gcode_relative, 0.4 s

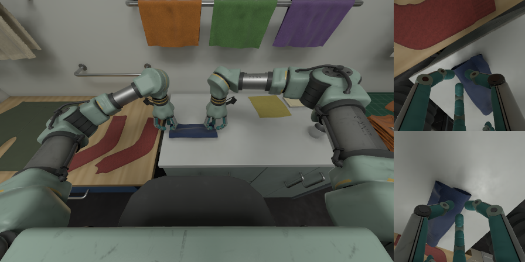R 515 -85 489, 0 0 -100, -100 -1 0, 23, tips 0 -20 146, 17 10 145, -16 10 146. L 511 138 490, -1 -1 -100, 100 2 -1, 24, tips 0 21 146, 17 -10 146, -17 -10 146. Base. Head 0 52. Camera 103 0 974, 62 0 -79, 0 -100 0

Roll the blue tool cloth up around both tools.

T1 G91 G1 X1.1 Y-1.1 Z-14.9 A0.0 B0.0 C0.0 S26.6
T2 G91 G1 X1.3 Y-3.4 Z-14.8 A0.0 B0.0 C0.0 S26.6
